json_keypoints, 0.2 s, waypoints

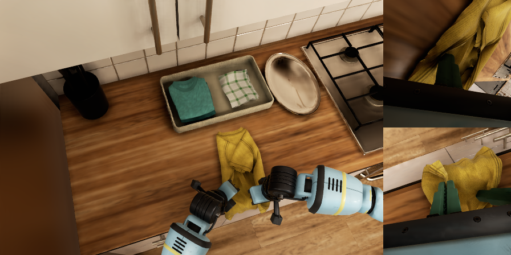R 570 45 960, 0 9 -100, 7 99 9, 2. L 632 112 927, 26 -59 -77, 32 -70 64, 0. Base. Camera 448 320 1944, 40 -13 -91, -29 -96 1
{"right": {"points": [570.1, 34.4, 1079.9, 569.4, 33.7, 959.4, 571.0, 55.9, 961.3]}, "left": {"points": [600.6, 182.9, 1019.3, 634.8, 105.4, 933.8, 628.4, 119.4, 920.9]}, "base": [0.0, 0.0, 0.000]}

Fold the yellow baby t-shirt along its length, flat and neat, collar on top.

{"right": {"points": [570.5, 34.0, 1073.0, 569.8, 32.3, 952.6, 571.2, 52.3, 954.0]}, "left": {"points": [601.0, 182.8, 1018.5, 635.3, 104.9, 933.3, 628.6, 119.8, 919.6]}, "base": [0.1, 0.0, 0.000]}
